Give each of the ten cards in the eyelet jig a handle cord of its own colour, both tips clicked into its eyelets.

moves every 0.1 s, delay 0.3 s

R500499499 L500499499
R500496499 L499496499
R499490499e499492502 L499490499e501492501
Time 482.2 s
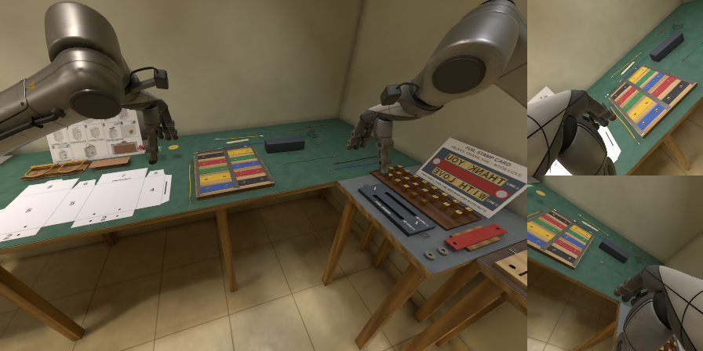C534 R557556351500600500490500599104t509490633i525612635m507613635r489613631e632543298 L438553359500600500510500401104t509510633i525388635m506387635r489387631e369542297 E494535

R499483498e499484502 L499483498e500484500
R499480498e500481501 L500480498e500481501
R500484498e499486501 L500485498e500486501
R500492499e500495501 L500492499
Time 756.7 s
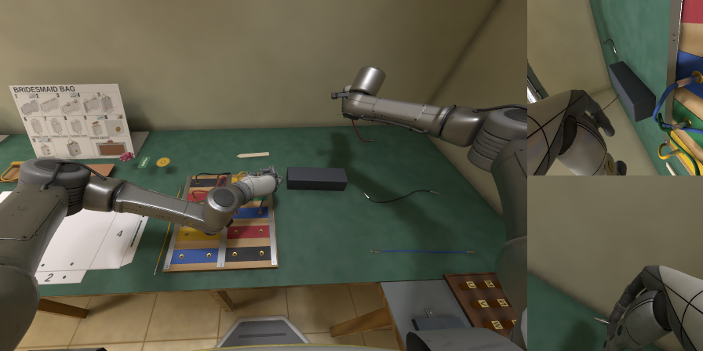C548 R579608432513598517511482598000t518542623i520557624m507548568r489547560e611555319 L497625362497538593400500497023t515476622i517422623m507453580r489456571e390581313 E498549

R476449482499489495500
R471455477499488494500
R465460474499487494500
R461470471499487494500
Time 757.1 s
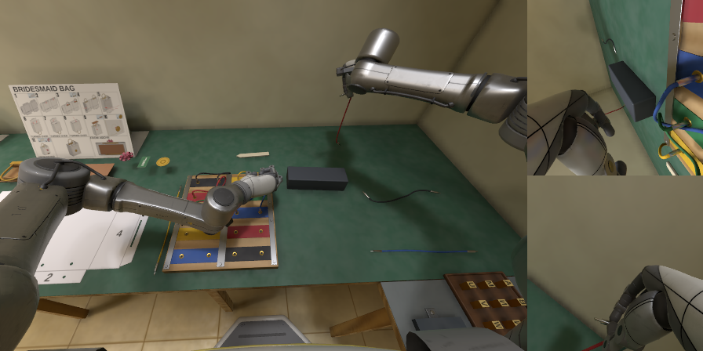C548 R572585428518597519495482598000t518542622i520557624m507548568r489547560e613541317 L497625362497538593400500497023t515476622i517422623m507453580r489456571e390580313 E498549

R457478468499487494500i501492496
R455487466499487494500
R453493465499488494500e490490506
R453498464499488494500e487491508
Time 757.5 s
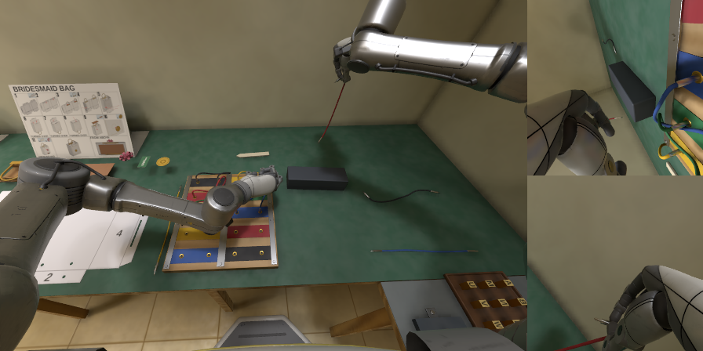C548 R559569418523595522476484596000t518542622i520557624m507548568r489547560e614531316 L497624362497538593400500497023t515476622i517422623m507453580r489456571e390580313 E498549

R453499464499488494500
R453500464498488495500
R453499465499489495500
R455499466499489495500
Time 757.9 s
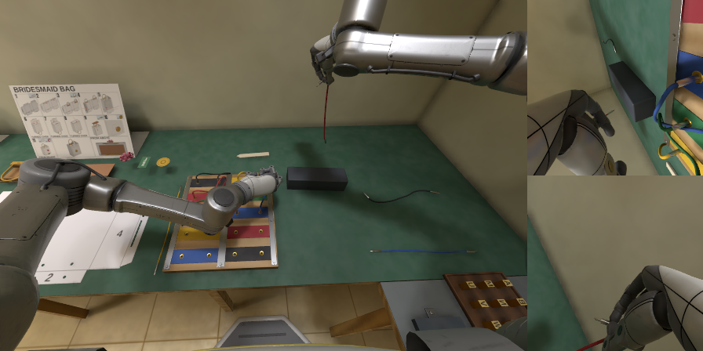C548 R540566404527593526458487590000t518542622i520557624m507548568r489547560e611527317 L497625362497538593400500497023t515476622i517422623m507453580r489456571e390581313 E498549

R457500466499489495500e477493512
R460500469499490495500e478492511
R464500472499491495500e477494511
R469500475499492496500e479497510
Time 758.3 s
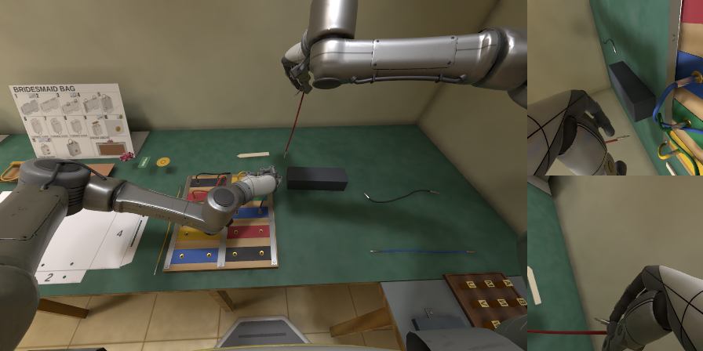C548 R522566390530590530443492582000t518542622i520557624m507548568r489547560e604525322 L497625362497538593400500497023t515476622i517422623m507453580r489456571e390580313 E498549

R473500478499493497500e481496508
R477499481499494498500
R482499485500495498500
R486499488500496498500
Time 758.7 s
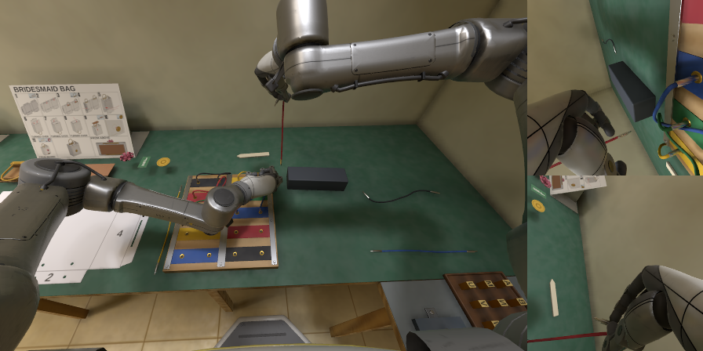C548 R505566377532588534431498572000t518542622i520557624m507548568r489547560e593522327 L497625362497538593400500497023t515476622i517422623m507453580r489456571e391581313 E498549

R490499491
R494499494
hold
R500499499500499500500
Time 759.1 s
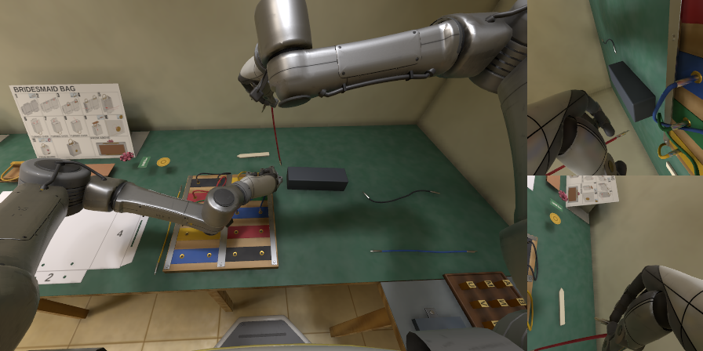C548 R498566372533587536427500568000t518542622i520557624m507548568r489547560e589521328 L497625362497538593400500497023t515476622i517422623m507453580r489456571e391581313 E498549

R501499499
hold
hold
hold
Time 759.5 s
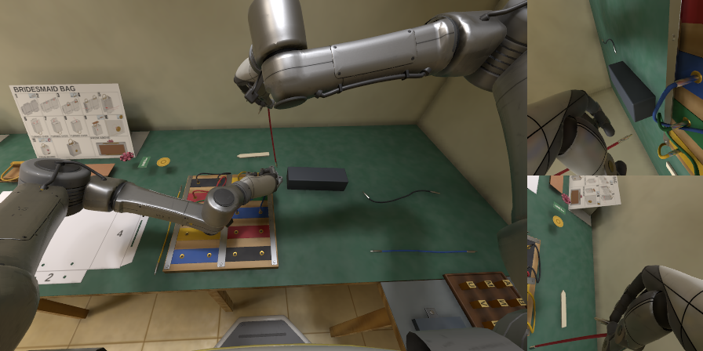C548 R497566371533587536426500567000t518542622i520557624m507548568r489547560e588521329 L497625362497538593400500497023t515476622i517422623m507453580r489456571e391581313 E498549

hold
R500500499
hold
hold
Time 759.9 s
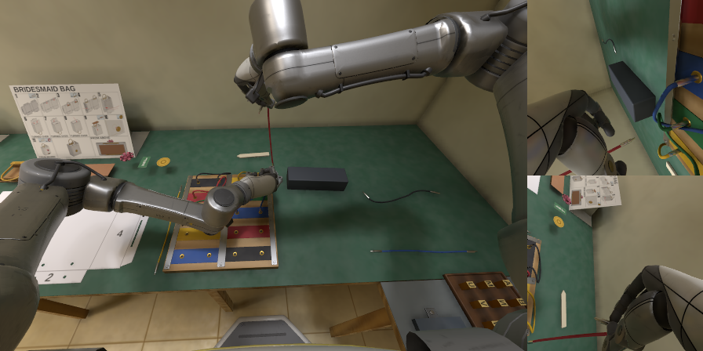C548 R497566371533587536426500567000t518542622i520557624m507548568r489547560e588521328 L497625362497538593400500497023t515476622i517422623m507453580r489456571e391581313 E498549

hold
hold
hold
hold
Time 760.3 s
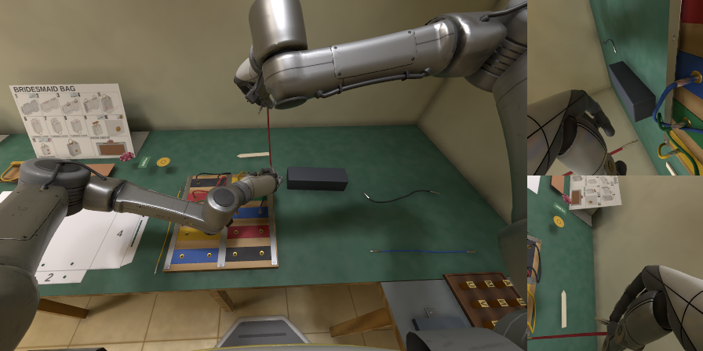C548 R497566371533587536426500567000t518542622i520557624m507548568r489547560e588521329 L497625362497538593400500497023t515476622i517422623m507453580r489456571e391581313 E498549

hold
Ri501493497
hold
hold
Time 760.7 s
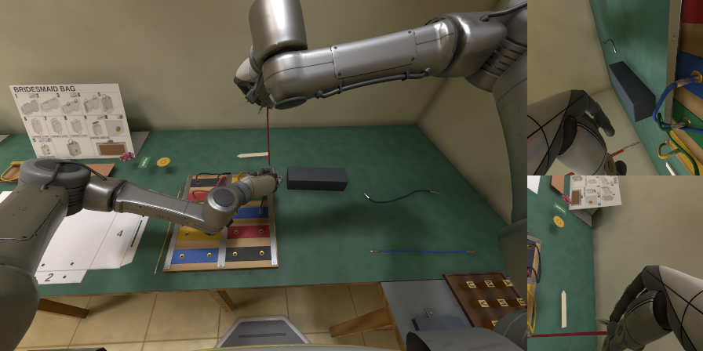C548 R497566371533587536426500567000t518542622i520557624m507548568r489547560e588521329 L497625362497538593400500497023t515476622i517422623m507453580r489456571e391581313 E498549

hold
hold
hold
hold
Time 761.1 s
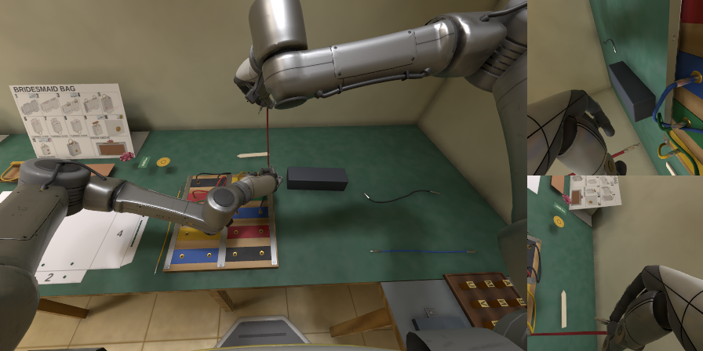C548 R497566371533587536426500567000t518542622i519557624m507548568r489547560e588521329 L497625362497538593400500497023t515476622i517422623m507453580r489456571e391581313 E498549

hold
hold
Rt503511494
hold
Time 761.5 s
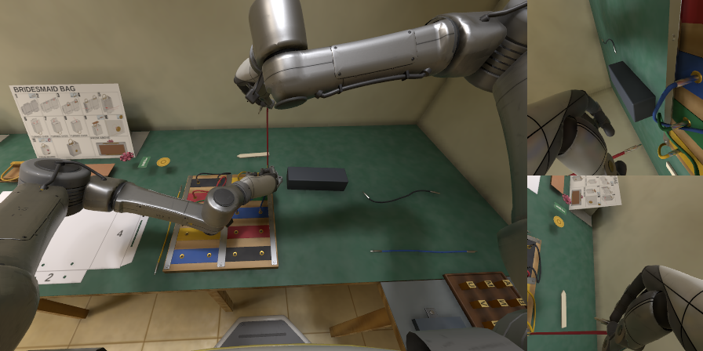C548 R497566371533587536426500567000t518542622i519557624m507548568r489547560e588521329 L497625362497538593400500497023t515476622i517422623m507453580r489456571e391581313 E498549

hold
hold
hold
hold
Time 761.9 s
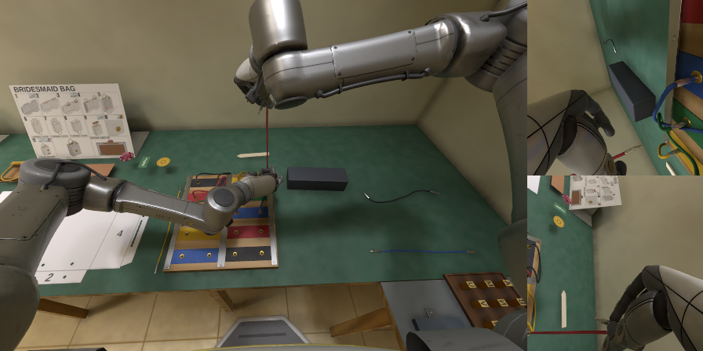C548 R497566371533587536426500567000t518542622i519557624m507548568r489547560e588521329 L497625362497538593400500497023t515476622i517422623m507453580r489456571e390581313 E498549

hold
hold
hold
hold
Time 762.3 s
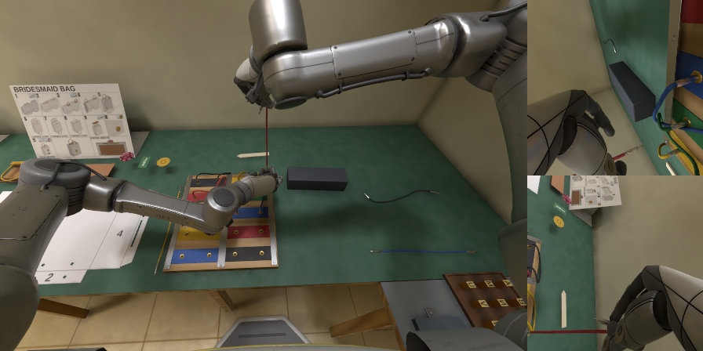C548 R497566371533587536426500567000t518542622i519558624m507548568r489547560e588521329 L497625362497538593400500497023t515476622i517422623m507453580r489456571e391581313 E498549

hold
hold
hold
hold
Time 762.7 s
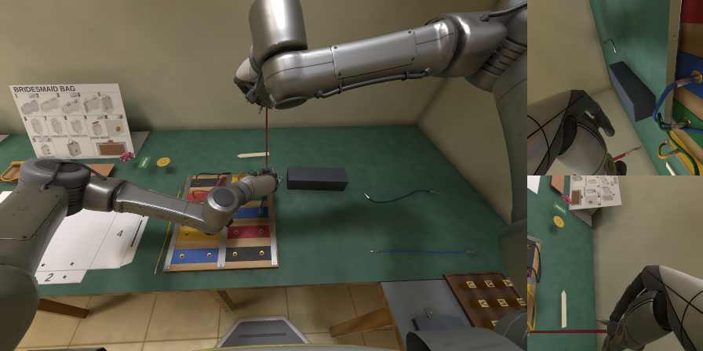C548 R497566371533587536426500567000t518542622i519558624m507548568r489547560e588521329 L497625362497538593400500497023t515476622i517422623m507453580r489456571e391581313 E498549

hold
L502504507501500499500t500498500i500501500
L505509515t501495500i500505500
L505510521501500499500e508504503
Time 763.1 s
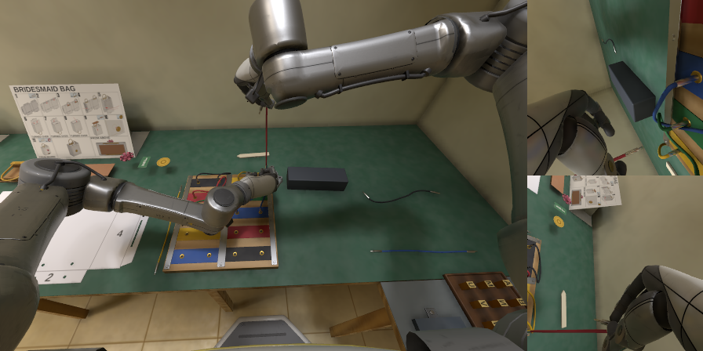C548 R497566371533587536426500567000t518542622i519558624m507548568r489547560e588521329 L497625362497538593400500497023t515476622i517422623m507453580r489456571e391581313 E498549

L504507522t501495500i501504500
L502503519t501495500i501505500
L501501514t501495500
L500499508t501495500i500504500
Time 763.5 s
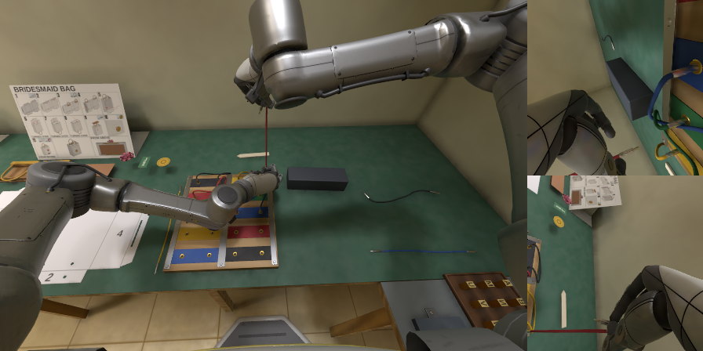C548 R497566371533587536426500567000t518542622i519558624m507548568r489547560e588521329 L499628368498537593400501497017t516472622i517426623m507453580r489456571e393583314 E498549

L500498504t501495500i500504500
Lt501495500i500504500
Lt501495500i501505500m500500501
Lt501495500i501505500
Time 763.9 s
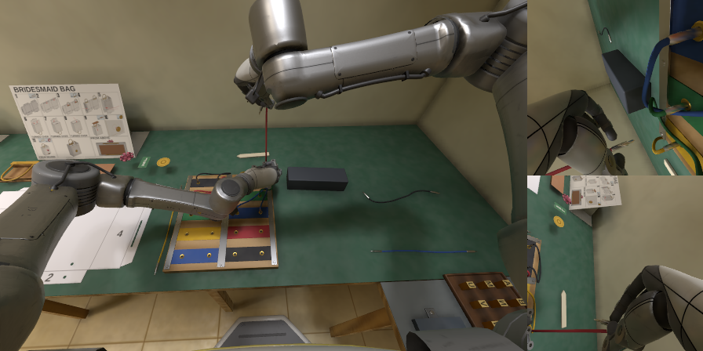C548 R497566371533587536426500567000t518542622i519558624m507548568r489547560e588521328 L499629375498537593400501497008t517466622i518431623m507453580r489456571e394582314 E498549

Lt501495500i501505500
Lt501495500i500505500
Lt501495500i500505500
Li500505500
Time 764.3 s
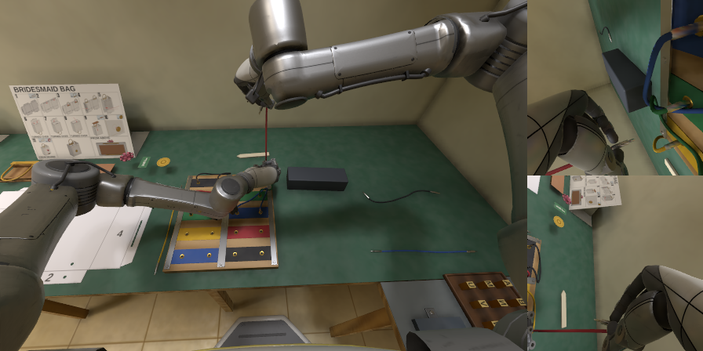C548 R497566371533587536426500567000t518542622i519558624m507548568r489547560e588521329 L499629375498537593400501497000t518460622i519436624m507453580r489456571e394582314 E498549

Lt500498499i500502499
Lt501495497i501505497m500500498r500500498
Lt501491496i502508495m500500496r500500497
Lt501490496i502509495r500500497
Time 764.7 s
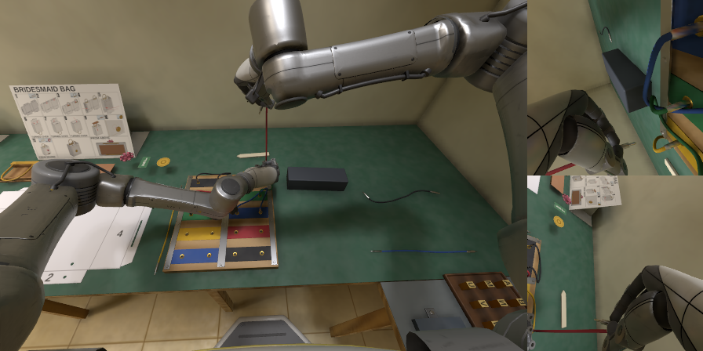C548 R497566371533587536426500567000t518542622i519558624m507548568r489547560e588521329 L499629375498537593400501497000t518456623i519440625m507453580r489456571e394582314 E498549

Lt501489496i502510495m500500497r500500497
Lt501489495m500500497r500500497
Lt501489495m500500497r500500497 B493503499
Lt501489495m500500497r500500497 B481509499
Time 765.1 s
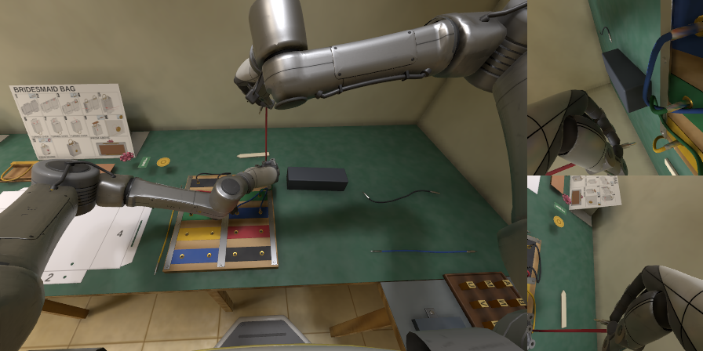C548 R497566371533587536426500567000t518542622i519558624m507548568r489547560e588521329 L499629375498537593400501497000t519456623i520440624m507453577r489456568e394582314 E498549

L499498497t501489495m500500497r500499497 B466517498
B456522498
Lt501489495m500500497r500499497 B449525497
B449525498
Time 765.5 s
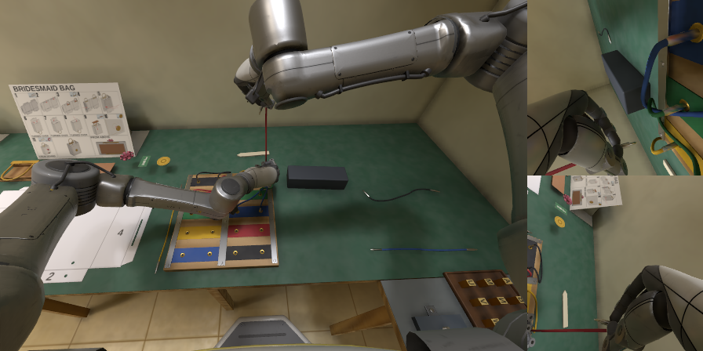C549 R497567370532588535426501567000t518542622i519558624m507548568r489547560e587520326 L499630374498537593400501497000t519456623i520440624m507453573r489456565e393582312 E498549

Lt502489495m500499497r500499498 B455522498
B465517498
B479510499
R503501503
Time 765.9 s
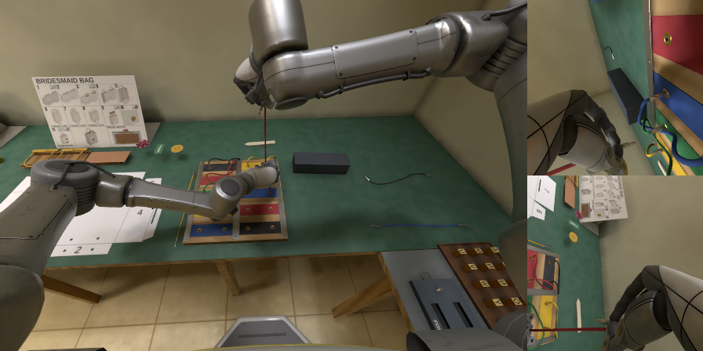C548 R497566371533587536426500567000t518542622i519558624m507548568r489547560e588521328 L499629376498536593400501497000t519456623i520440624m507452570r489455561e394583314 E498549

hold
hold
hold
hold
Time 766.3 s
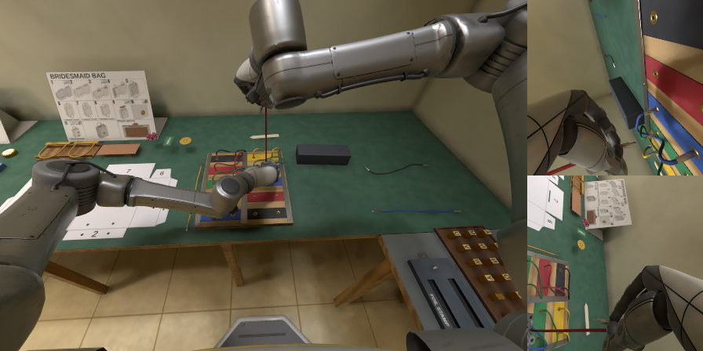C548 R497566372533587536426500567000t518542622i519558624m507548568r489547560e589521330 L499629376498536593400501497000t519456623i520440624m507452568r489454561e395583316 E498549

hold
hold
hold
hold
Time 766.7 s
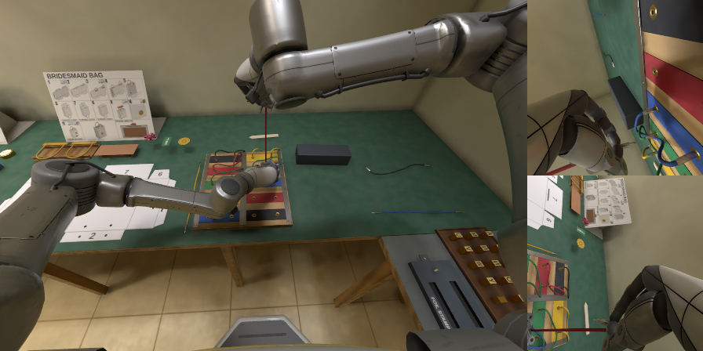C548 R497566371533587536426500567000t518542622i519558624m507548568r489547560e588521328 L499629375498537593400501497000t519456623i520440624m507452568r489454561e394582314 E498549

hold
hold
R500498498
R502502499501499500500
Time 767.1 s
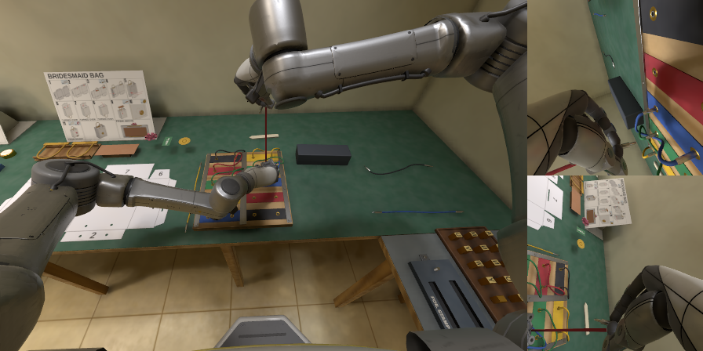C548 R497566371533588536426500567000t518542622i519558624m507548568r489547560e588521328 L499629375498537593400501497000t519456623i520440624m507452568r489454561e394582314 E498549

R506510500503497499500 L500499499
R512520501505495498500
R518529503507493496500
R523537503509491495500
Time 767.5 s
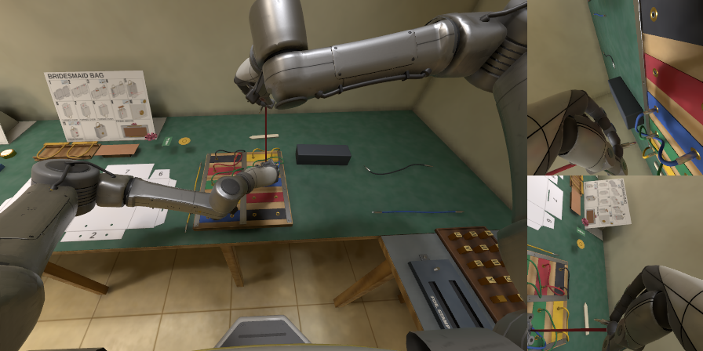C548 R497567371532587536425500567000t518542622i519558624m507548568r489547560e589521329 L499629375498537593400501497000t519456623i520440624m507452568r489454561e394582314 E498549

R526543504510490495500
R527546504511489495500e530537489 L499499497
R528548504511489495500e530537486 L495501493499500500500
R527547504511488494500 L491503488498500500500
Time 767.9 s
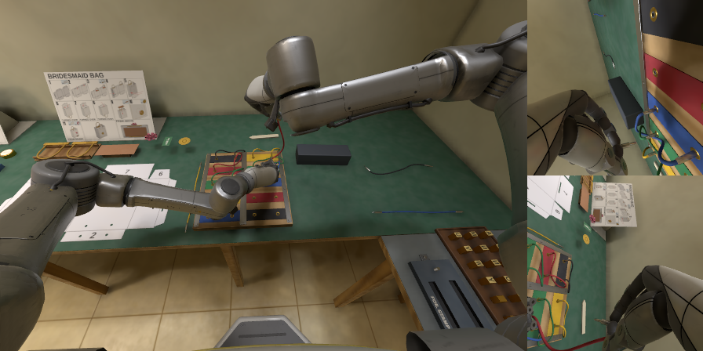C548 R505580373532580550418497557000t518542622i519558624m507548568r489547560e599534326 L499629375498537593400501497000t519456623i520440624m507452568r489454561e394582314 E498549

R527547505511488494500 L487503483497500500500
R526548503511489495500 L483506479496500501500
R526549500511489495500 L482509475495500501500
R522548494511489495500e520538477 L484513475494500501500
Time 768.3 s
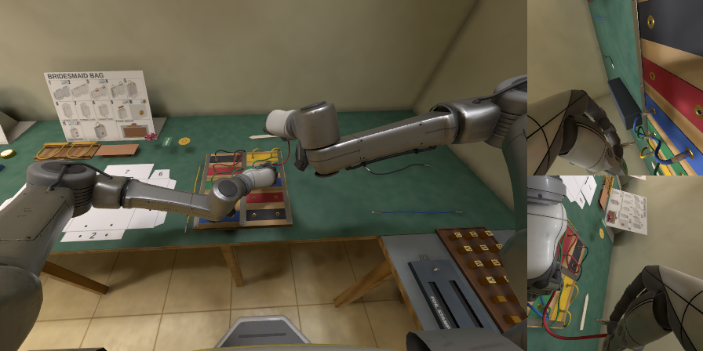C548 R516600376529569567410497543000t518542622i519558624m507548568r489547560e611550320 L496630372498539592400501497000t519456623i520440624m507452568r489454561e390582312 E498549

R516545485510490495500e515535479 L489516478495500500500
R509539480508492496500e510530483 L494518482496499500500
R504529480506494497500 L498516487
R501519485 L500512491498500500500
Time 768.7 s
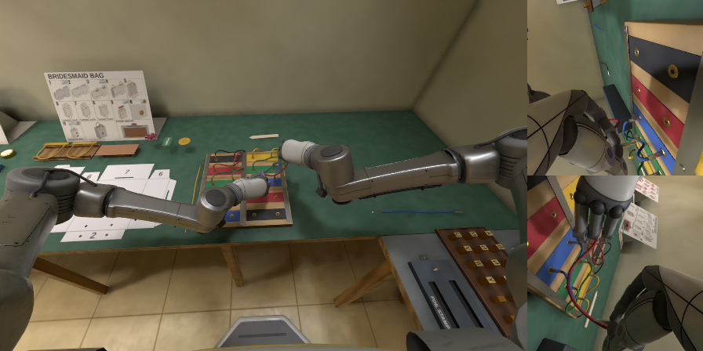C548 R525617377523557579404498530000t518542622i519558625m507548568r489547560e619562312 L490634363498545589400500498000t519456623i520440624m507452568r489454561e385582309 E498549

R499509491501498500500 Le501501501
hold
hold
R500498500
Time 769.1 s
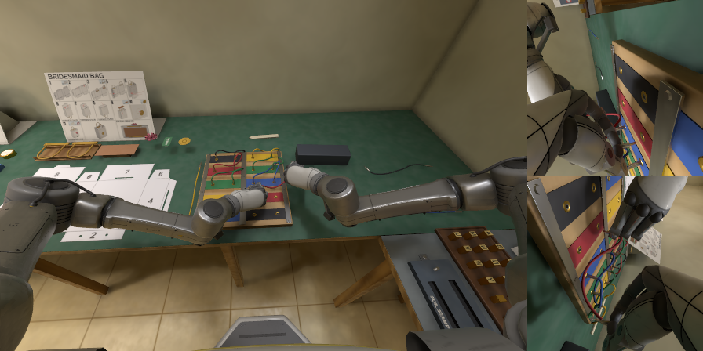C548 R527631370518549585402500521000t518542622i519558625m507548568r489547560e622573306 L489642358497549587400500497000t519456623i520440624m507452568r489454561e384587306 E498549

hold
hold
hold
R499499500
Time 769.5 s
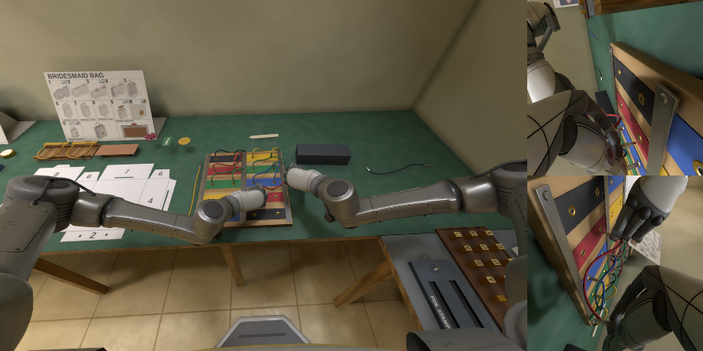C548 R527630369517549585402500520000t518542622i519558625m507548568r489547560e623573306 L489641358497549587400500497000t519456623i520440624m507452568r489454561e384586306 E498549

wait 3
L500500495t504489495i501509495r500499500
L500500492
Rt503510496i502492496 L500501494t504489495
L499501498t504489495
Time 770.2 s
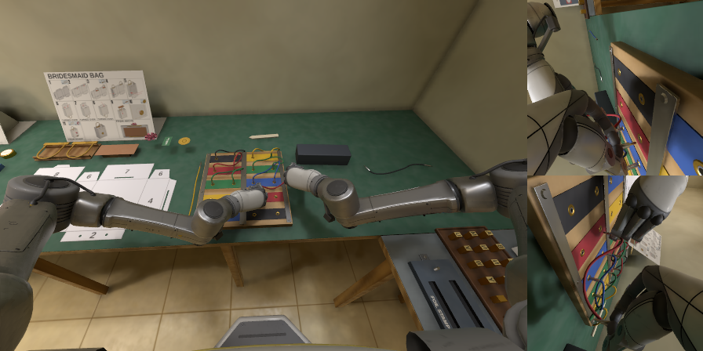C548 R527630370517549585402500520000t518542622i519558625m507548568r489547560e622573306 L489641358497549587400500497000t519456623i520440624m507452568r489454561e384586306 E498549

L499502499t504489495
L499503499t504489495
L499503498t504489495
L499503498t504489495
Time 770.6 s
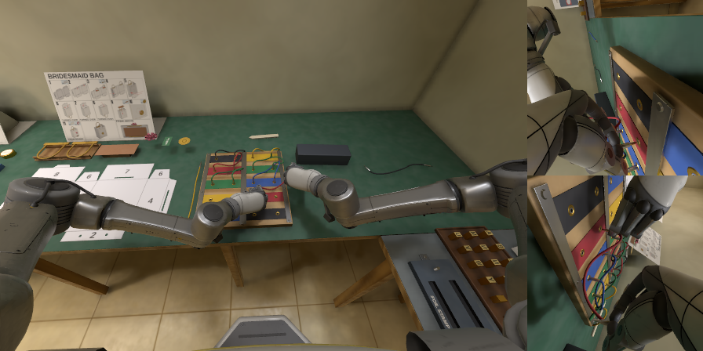C548 R527630370517549585402500520000t518543622i520558625m507548568r489547560e622573306 L489642356497549587400500497000t519456623i520440624m507452568r489453561e384587306 E498549

L498502497t504489495
Rt503510495i500491495 L498502497t504489495
Rt503510495 L498501498t504489495
Rt503510495 Lt504489495
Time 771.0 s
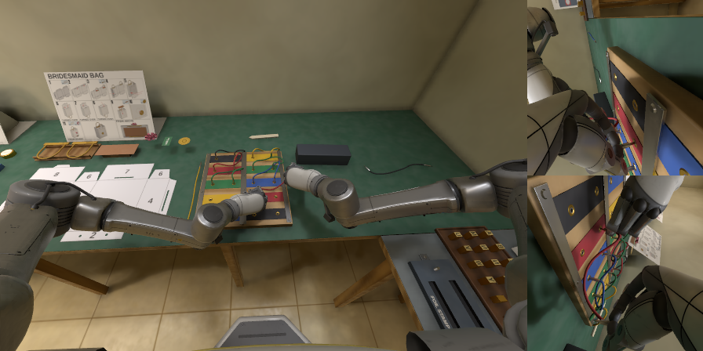C548 R527630370517549585402500520000t518543622i521558625m507548568r489547560e622573306 L489643356497549587400500497000t519456623i520440624m507452568r489453561e384588305 E498549

Rt504510495 Lt504489495
Rt504510496 Lt504489495
Rt504510496 Lt504489495
Rt504510496 Lt504489495
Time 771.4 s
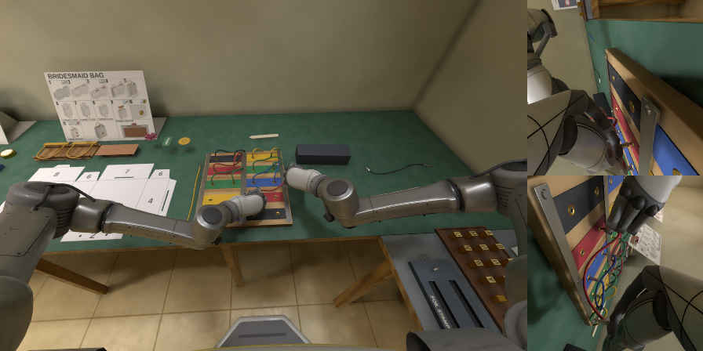C548 R527631370517549585402500520000t518542622i519558625m507548568r489547560e622573306 L488644355497549587400500497000t519456623i520440624m507452568r489453561e383588304 E498549

Rt504510495 Lt505486493i502513493
Rt504510495 L499499500t505481490i503517490
Rt504510495 L499500500t505481490
Rt504510496 L499501500t505480490i503518490
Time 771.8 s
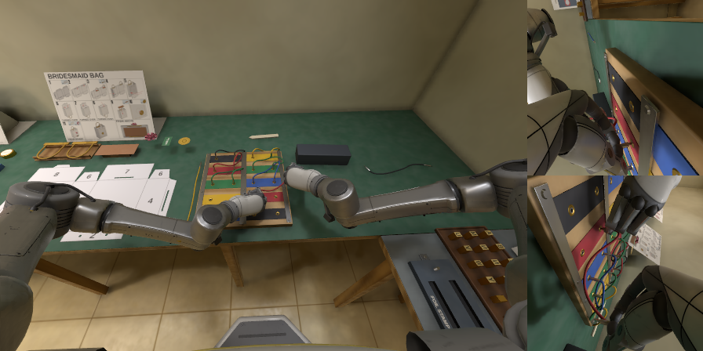C548 R527630370517549585402500520000t518542622i519558625m507548568r489547560e622573306 L488644355497549587400500497000t519455623i520440624m507452568r489453561e383588304 E498549

Rt504510496 L500502500t505480489
Rt504510496 L500503500
Rt504510495 L500504500
Rt504510495
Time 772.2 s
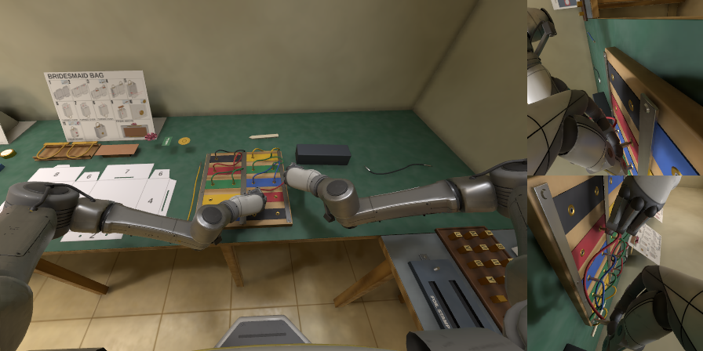C548 R527630370517549585402500520000t518542622i519558625m507548568r489547560e622573306 L488644355497549587400500497000t519456623i519440624m507452568r489453561e383589304 E498549

Rt504510495
Rt504510496
hold
Lt506474485i505522486
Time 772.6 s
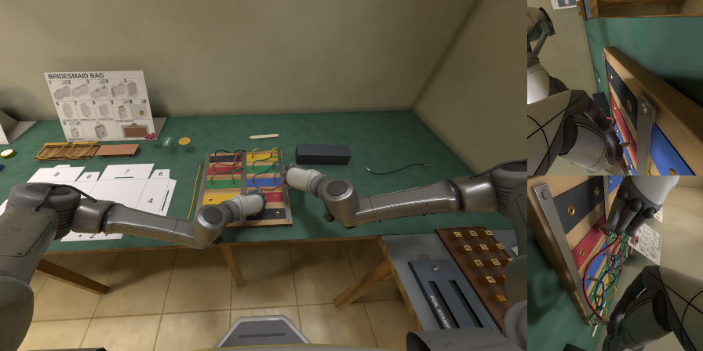C548 R527631370517549585402500520000t518542622i519558625m507548568r489547560e622573306 L488645356497549587400500497000t519455623i519440624m507452568r489453561e383589304 E498549

Lt506470481i506527482
Lt506469481i506527481
L499503499
L499504499
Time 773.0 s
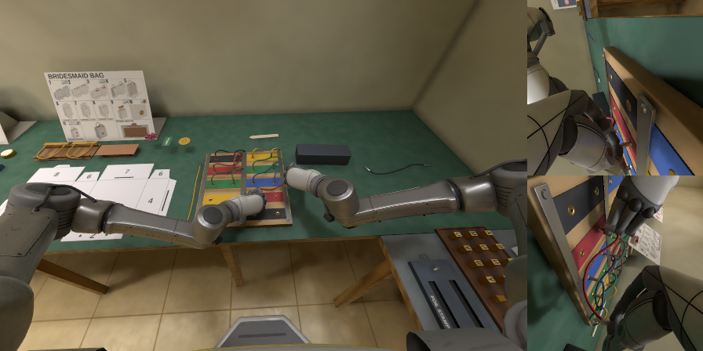C548 R527631370517549585402500520000t518542622i519558625m507548568r489547560e622573306 L488645356497549587400500497000t519455623i519440624m507452568r489453561e384589304 E498549

L499506498t506470480
L499508499
L499508499
L499507499
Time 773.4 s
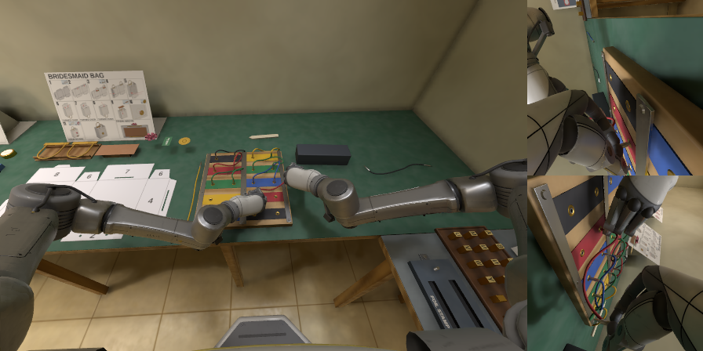C548 R527630370517549586402500520000t518542622i519558625m507548568r489547560e622573306 L488645356497549587400500497000t519455623i519440624m507452568r489453561e384590304 E498549

R500499500
Lt504470481i507528479
Lt504470481
Lt504470481
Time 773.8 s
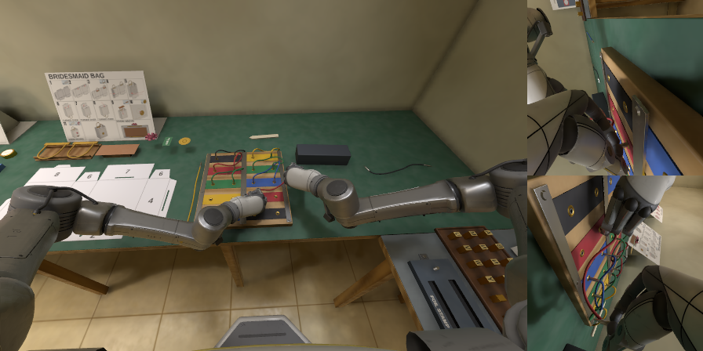C548 R527630370517549586402500520000t518542622i519558625m507548568r489547560e622573306 L488646356498548588400500497000t519455623i519440624m507452568r489453561e384591304 E498549

Lt504470481
Lt504470481
Lt502481490i504518489
L499505499t500497499i500504499
L499504499t500501500i500499500
L499501499
R496499497 L498497496t500501500i500498500e499496501
R489501491 L497492489t500502500e497493501
R480504485501500499500 L493488486t499504500i499496500
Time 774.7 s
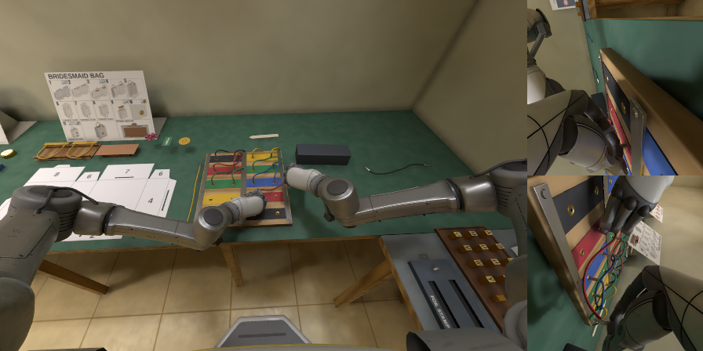C548 R527630370517549585402500520000t518542622i519558625m507548568r489547560e622573306 L488647356498549587400500497000t519456623i519440624m507452568r489453561e384591304 E498549

R472506480 L482485490t499509500i499493500m500501505r500502504
R468509479 L472484497501500500500t499511500i499490500m500501506r500503507
R470514481e474523511 L467483502t498512500i499490500m500500506r500503507
R476518485 L469484504t499510499i499491499m500500506r500501506
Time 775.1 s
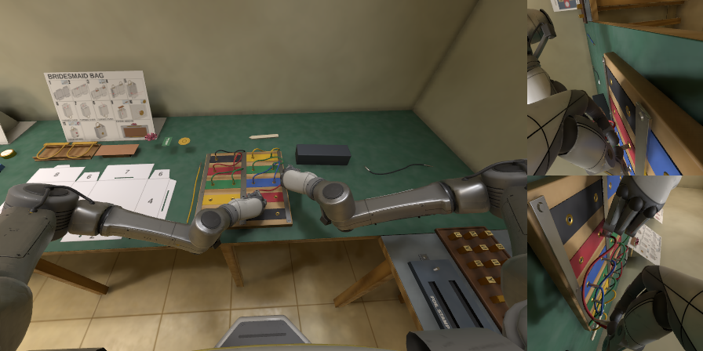C548 R523632367517549586402500520000t518542622i519558625m507548568r489547560e619576307 L487644352497549587400500497000t518458623i519438624m507452568r489453561e382589303 E498549

R484518490 L475487504i499495500m500500506r500500504
R491515494 L482491502i500499500e487486492
R497508497 L491495500t500501500
hold
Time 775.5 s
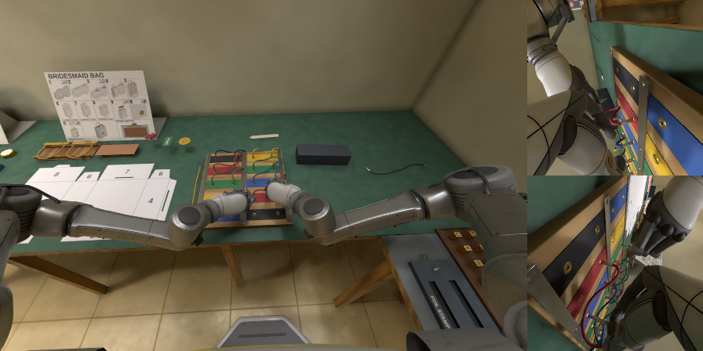C548 R512637360518548586402500520000t518542622i519558625m507548568r489547560e610585312 L475638353498548588400500497016t516471623i518425624m507452575r489457568e372581297 E498549

hold
hold
hold
R498500498
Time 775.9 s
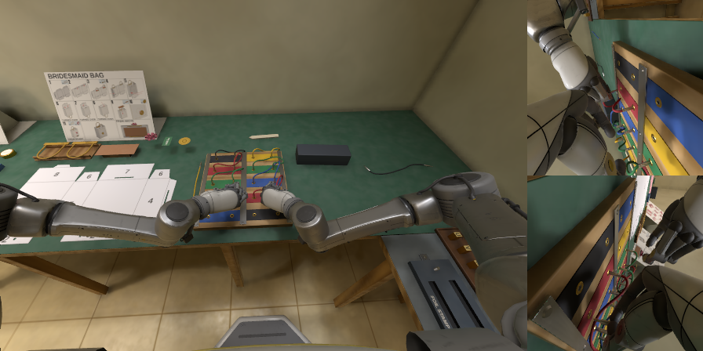C548 R509641358518548586402500520000t518542622i519558625m507548568r489547560e607589311 L470635353497548588400500497020t516474622i517424624m507453580r489456571e367577295 E498549

R497501496
R498502496
R499503498
R500504499
R500504499
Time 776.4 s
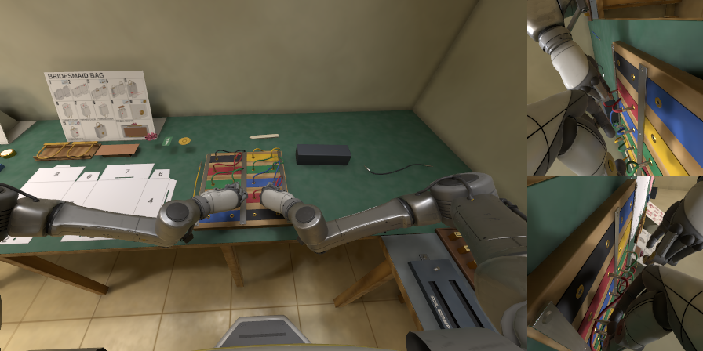C548 R508642358518548586402500520000t518542622i519558625m507548568r489547560e607590311 L470635353497548588400500497020t516474622i517424624m507452580r489456571e368577295 E498549

R501503498
R501502497
R502502496
R502501496
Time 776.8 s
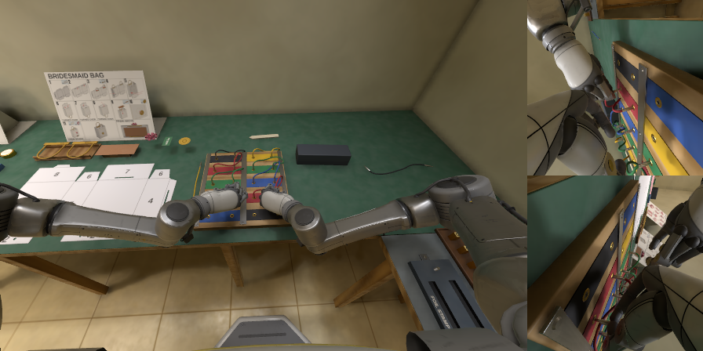C548 R508644357518548586402500520000t518542622i519558625m507548568r489547560e606591311 L470635353497548588400500497020t516474622i517424624m507452580r489456571e368577295 E498549

R502501497
hold
hold
hold
